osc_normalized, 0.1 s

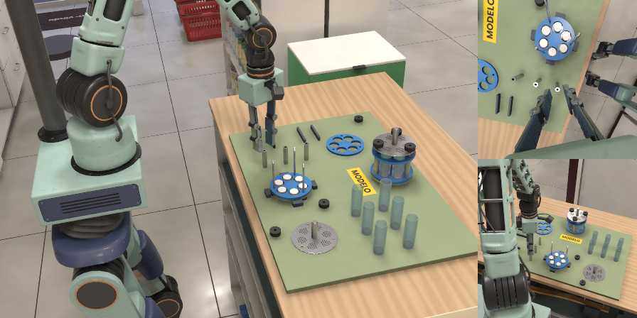R 399 101 94, 0 0 -100, -88 -48 0, 30. Base. Camera 148 -1032 832, 13 82 -56, 98 -20 -7

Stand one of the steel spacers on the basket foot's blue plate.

[-0.001, 0.000, -0.047, 0.000, 0.000, 0.000, 0.56, 0.000, 0.000, 0.000]
